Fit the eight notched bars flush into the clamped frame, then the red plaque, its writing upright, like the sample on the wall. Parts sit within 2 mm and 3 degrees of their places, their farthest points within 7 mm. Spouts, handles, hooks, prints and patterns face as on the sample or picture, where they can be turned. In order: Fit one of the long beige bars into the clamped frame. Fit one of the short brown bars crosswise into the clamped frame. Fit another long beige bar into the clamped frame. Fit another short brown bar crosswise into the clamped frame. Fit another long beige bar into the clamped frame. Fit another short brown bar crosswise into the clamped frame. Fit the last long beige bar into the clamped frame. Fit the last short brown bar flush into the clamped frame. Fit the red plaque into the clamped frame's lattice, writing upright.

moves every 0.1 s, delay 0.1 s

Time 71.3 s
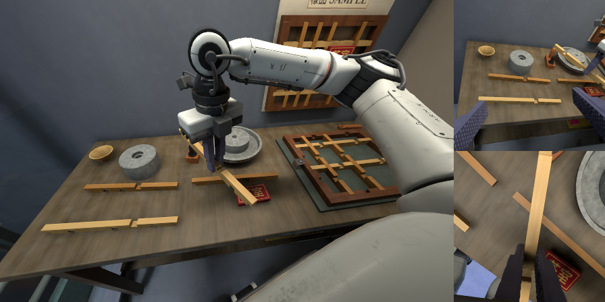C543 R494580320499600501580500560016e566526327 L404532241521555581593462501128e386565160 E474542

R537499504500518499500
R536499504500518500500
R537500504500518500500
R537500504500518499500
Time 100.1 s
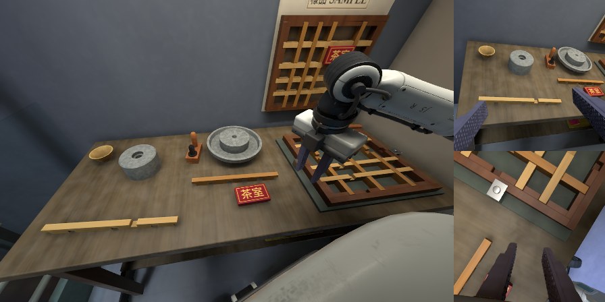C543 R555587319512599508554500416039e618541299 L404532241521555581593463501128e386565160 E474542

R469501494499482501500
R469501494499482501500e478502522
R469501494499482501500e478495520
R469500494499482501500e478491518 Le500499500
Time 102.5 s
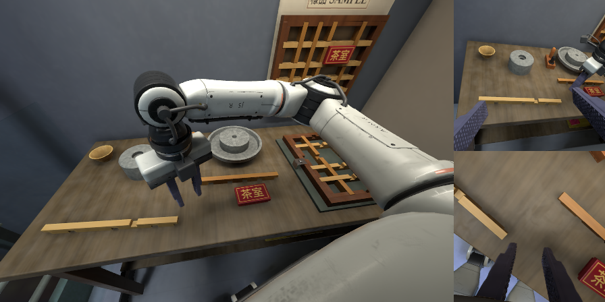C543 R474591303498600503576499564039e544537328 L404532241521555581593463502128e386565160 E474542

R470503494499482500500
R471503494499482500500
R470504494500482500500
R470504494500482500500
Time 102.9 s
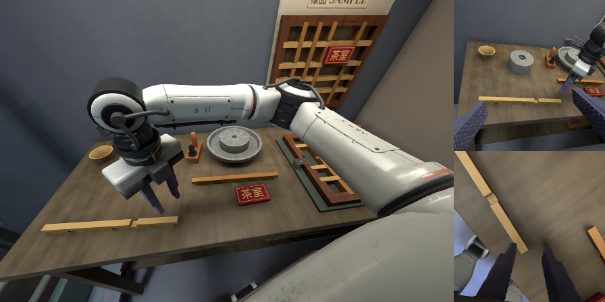C543 R460592300498600501556500583039e531537324 L404532241521555581593463502128e386565160 E474542

R470505494500481500500
R470505494500481500500
R470506493500482500500
R470507494500482500500
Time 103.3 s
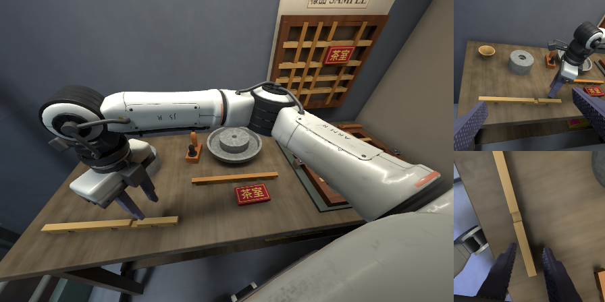C543 R447594297499600501530500595039e519537319 L404532241521555581593463502128e386565160 E474542

R470508494500482499500
R472509495500483499500
R477511496500486500500
R483513497500489501500
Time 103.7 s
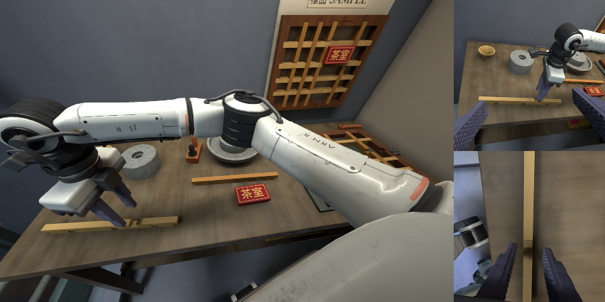C543 R434598294501600500503500600039e507538310 L404532241521555581593463502128e386565160 E474542

R491509498
hold
hold
hold
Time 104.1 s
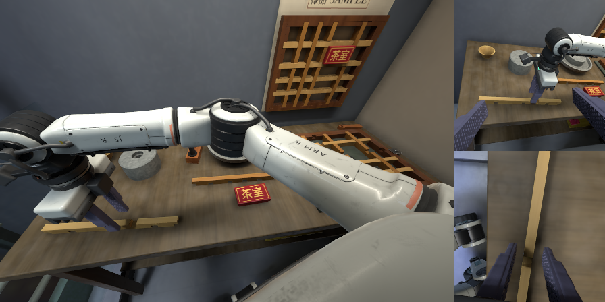C543 R429602293501600500493500600039e503539307 L404532241521555581593463501128e386565160 E474542

R499511500500500500500
R499522500
R499524501
R500519501
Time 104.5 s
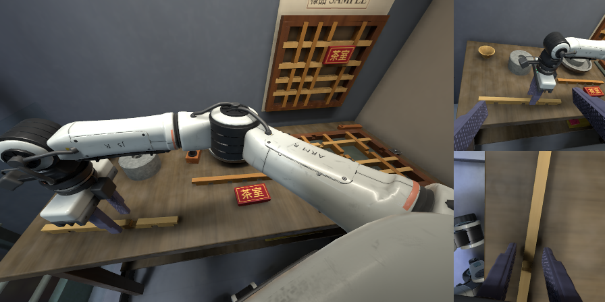C543 R429606293500600500493500600039e503542307 L404532241521555581593463501128e386565160 E474542

R500511500
hold
hold
R500500500500500500461
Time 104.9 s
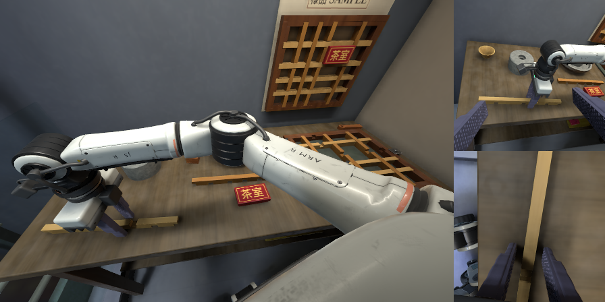C543 R429612294500600500493500600039e503544307 L404532241521555581593463501128e386565160 E474542

hold
hold
hold
hold
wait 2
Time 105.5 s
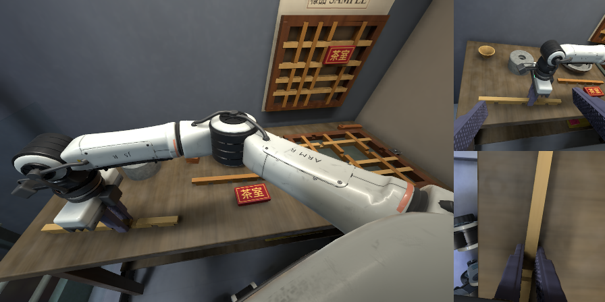C543 R429612294500600500493500600016e503544307 L404532241521555581593463501128e386565160 E474542

hold
R500486500
R504473500500502500500
R517468500500508500500
R530469502500514500500
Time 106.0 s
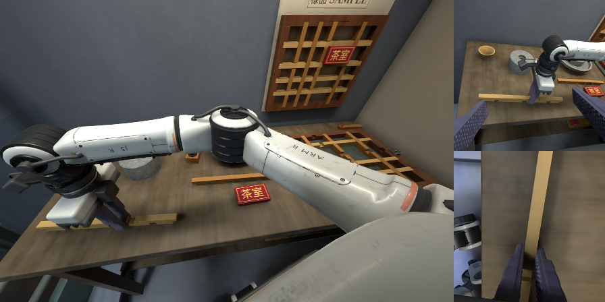C543 R429608294500600500494500600016e503541307 L404532241521555581593463501128e386565160 E474542

R538475503500517500500
R541482503499518499500
R541486503499519499500
R541488504499519499500
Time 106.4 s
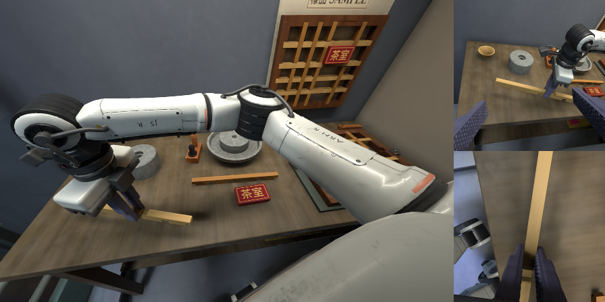C543 R445595295499600500518500598016e516537317 L404532241521555581593462501128e386565160 E474542

R541490505500519499500
R541492505500519499500
R541493506500519499500
R541493507499519499500e538487509
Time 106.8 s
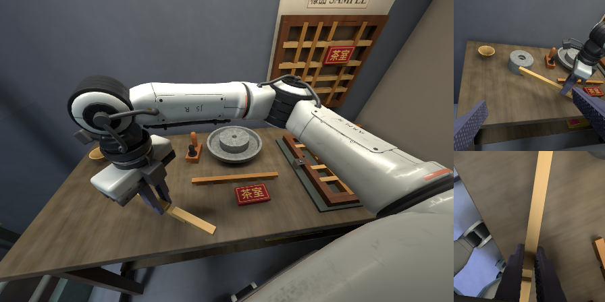C543 R463590297500600501546500589016e532535324 L404532241521555581593462501128e386565160 E474542

R541493507499519499500e540485507
R540494507499519499500e540491505
R540495508500519500500e541497503
R540496509500519499500
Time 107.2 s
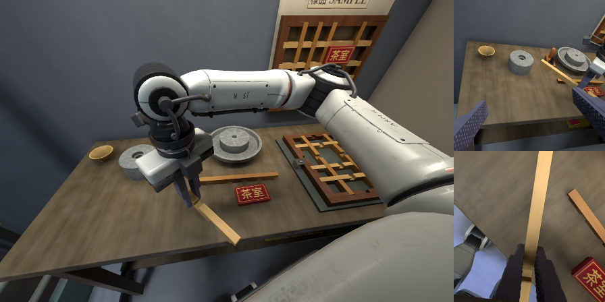C543 R480588300500600500569500572016e549531328 L404532241521555581593462501128e386565160 E474542

R540496510500519499500
R539496510500519499500
R539496511500519499500
R539496512500519499500
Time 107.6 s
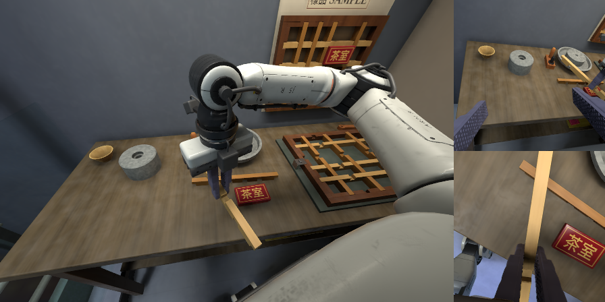C543 R498586304500600500587500549016e568531327 L404532241521555581593463501128e386565160 E474542

R539497512500518500500
R539498512500518500500
R539498513500519499500
R539498514500519499500
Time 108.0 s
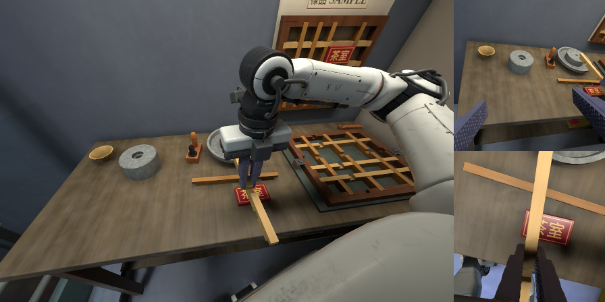C543 R515585310500600500598501522016e588532321 L404532241521555581593462501128e386565160 E474542

R539498514500518499500
R539499515500518499500
R538500516500519500500
R538500516500519500500
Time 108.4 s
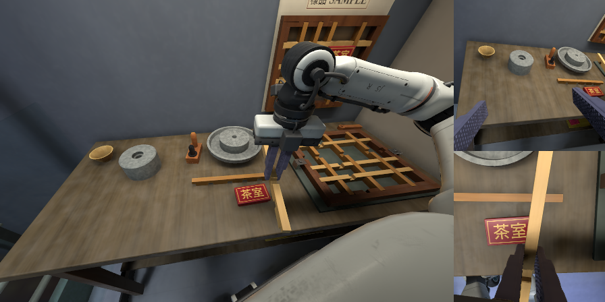C543 R533584316500600499600500493016e605534311 L404532241521555581593462501128e386565160 E474542

R538500517500518499500
R538500518500518499500
R538501518501519499500
R538501518501519499500
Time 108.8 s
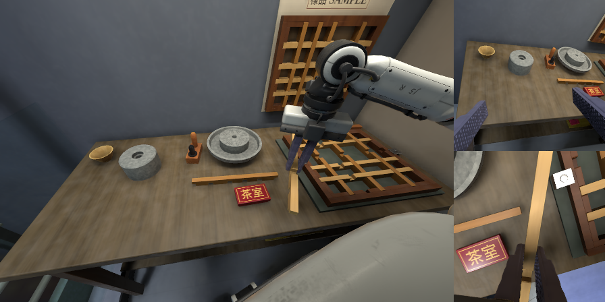C543 R550584324500600499594500465016e618536299 L404532241521555581593462501128e386565160 E474542

R538502519500519500500
R538503520500519500500
R538503521501518499500
R537503522501518499500
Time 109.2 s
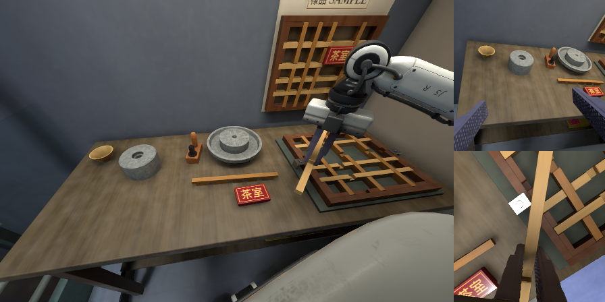C543 R566585332499600499579500439016e625538289 L404532241521555581593463501128e386565160 E474542

R537504522500519499500
R538505522500519499500
R537506523501519499500
R537508523501519499500
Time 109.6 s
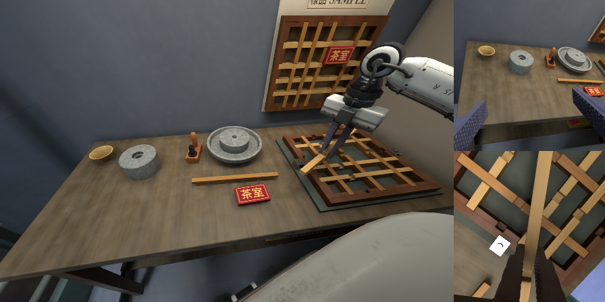C543 R583587342499600499558499419016e627538284 L404532241521555581593463501128e386565160 E474542

R538510524501518499500
R537512524501518500500
R535516524501518500500
R531519523501516499500
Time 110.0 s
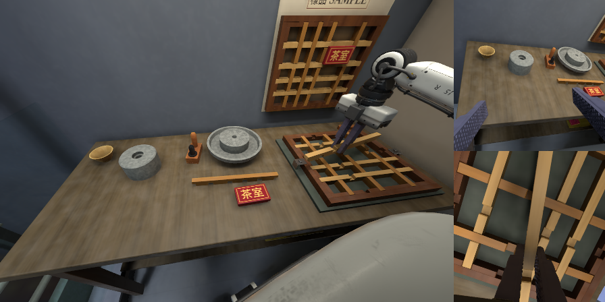C543 R598591351499600499536499407016e627538284 L404532241521555581593463501128e386565160 E474542

R522521517501511499500
R512520509500506499500
R505512504
R501503501501501500500
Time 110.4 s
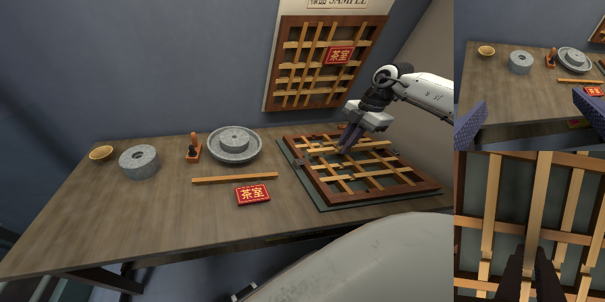C543 R610600359499600499515499401016e626538287 L404532241521555581593463501128e386565160 E474542

R499499500501500500500
hold
hold
hold
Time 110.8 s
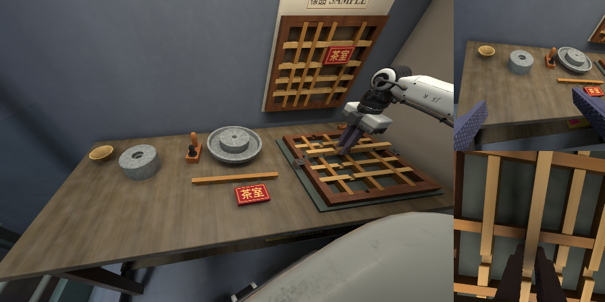C543 R610601360500600500515500401016e626538286 L404532241521555581593463501128e386565160 E474542

R499500500
R498501500
R498504500
R499507500
R500508500
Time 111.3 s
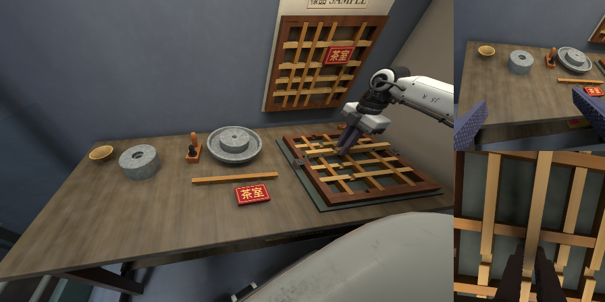C543 R610602360500600500515500401016e626538286 L404532241521555581593463501128e386565160 E474542

R500507500
R500508500
R500507500
R500509500
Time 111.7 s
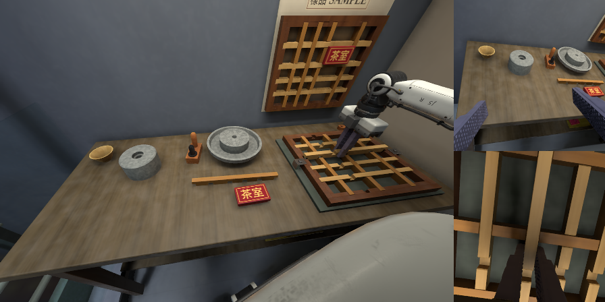C543 R610605360499600500515500401016e626539286 L404532241521555581593463501128e386565160 E474542

R500509500
R500511499
R500512499
R500514500
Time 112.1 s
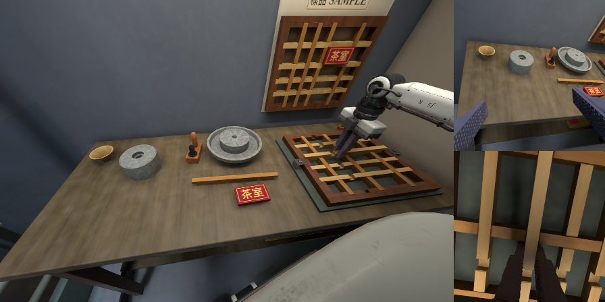C542 R610606360499600501515501401016e626539286 L404532241521555581593462501128e386565160 E474542

R500515500
hold
hold
hold
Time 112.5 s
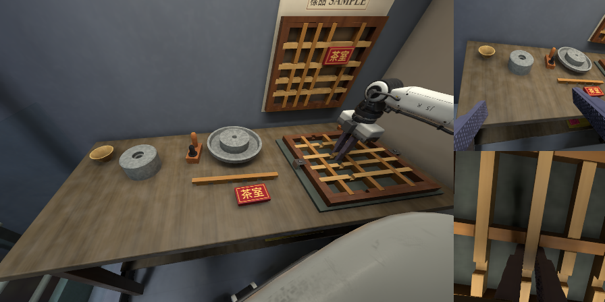C542 R610609360499600502515502401016e626539286 L404532241521555581593462501128e386565160 E474542

R499504500
R499501500498500500517
R499500500
hold
hold
